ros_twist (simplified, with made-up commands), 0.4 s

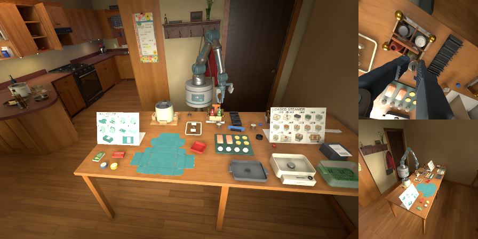R 366 257 1002, 0 4 -100, -25 97 4, 21. Base. Camera 1822 149 1730, -82 -19 -55, -19 98 -7

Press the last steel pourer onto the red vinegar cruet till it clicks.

twist: {linear: {x: 0.034, y: -0.155, z: -0.041}, angular: {x: 0.00, y: 0.01, z: -0.57}}
gripper: {position: 0.000}
cmd_vel: {linear: {x: 0.000, y: 0.000}, angular: {z: 0.000}}
